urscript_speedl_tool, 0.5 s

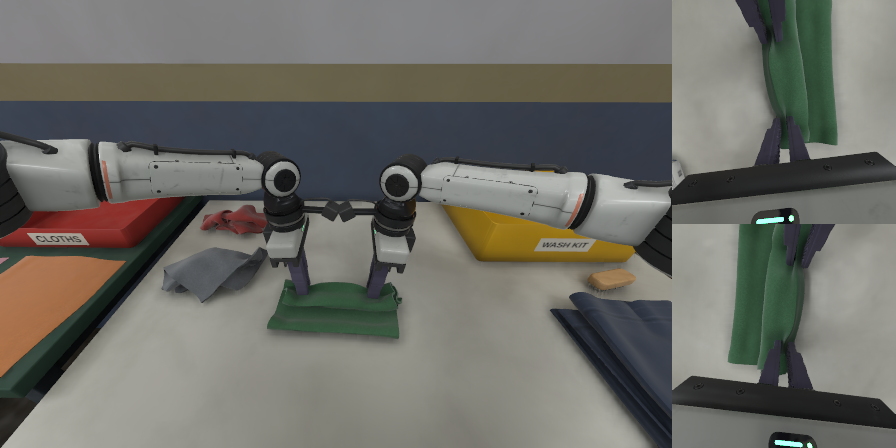R 79 422 355, -10 100 1, 5 0 100, 12. L -70 422 364, 9 100 0, -6 0 -100, 13. Base. Head 0 36. Camera 449, 0 58 81, 100 0 0

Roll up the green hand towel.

speedl(in_tool([0.001, -0.007, -0.002, 0.00, -0.01, 0.00]), a=5) # right
rq_move(240) # right
speedl(in_tool([0.000, 0.006, 0.000, 0.01, 0.00, 0.00]), a=5) # left
rq_move(246) # left
set_base([0.000, 0.000, 0.000])
set_head([0.00, 0.00])
